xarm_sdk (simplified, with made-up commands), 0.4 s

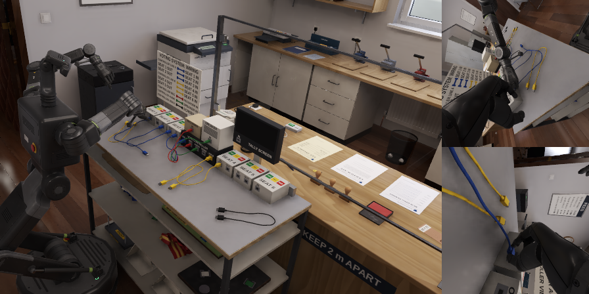R 641 200 907, 75 7 -66, -8 100 3, 4, tips 18 31 124, 19 56 125, 6 45 63, -10 43 56, -22 41 51. L 502 401 1074, 35 0 -94, 0 100 0, 20, tips 15 -22 124, 15 -71 126, 7 -43 74, -10 -40 66, -21 -39 59. Base. Camera -505 -1617 1941, 61 62 -49, 74 -66 9
right.set_servo_cartesian([640.9, 199.9, 907.3, 177.7, 49.0, -177.4])
right.set_gripper_position(35)
right.move_thumb(18.0, 31.4, 124.3)
right.move_index(18.6, 56.3, 125.5)
right.move_middle(6.4, 44.5, 62.8)
right.move_ring(-10.2, 42.6, 55.7)
right.move_little(-21.8, 41.5, 51.1)
left.set_servo_cartesian([502.2, 400.5, 1073.5, -179.9, 20.3, -179.9])
left.set_gripper_position(176)
left.move_thumb(15.5, -22.5, 124.0)
left.move_index(15.4, -71.3, 125.5)
left.move_middle(6.6, -43.3, 73.6)
left.move_ring(-9.6, -39.9, 65.9)
left.move_little(-21.4, -39.0, 59.2)
base.move(0.0, 0.0, 0.0)

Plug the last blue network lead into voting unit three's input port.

right.set_servo_cartesian([649.3, 195.5, 907.4, 177.7, 49.2, -177.5])
right.set_gripper_position(0)
right.move_thumb(20.0, 64.0, 110.3)
right.move_index(22.6, 26.8, 109.0)
right.move_middle(6.4, 44.6, 62.8)
right.move_ring(-10.6, 42.1, 56.1)
right.move_little(-21.2, 41.0, 50.9)
left.set_servo_cartesian([502.2, 400.7, 1073.6, -179.9, 20.2, -179.9])
left.set_gripper_position(179)
left.move_thumb(15.4, -22.5, 124.0)
left.move_index(15.3, -71.1, 125.5)
left.move_middle(6.6, -43.4, 73.8)
left.move_ring(-9.7, -39.9, 65.5)
left.move_little(-21.2, -39.0, 58.7)
base.move(0.1, 0.0, 0.0)
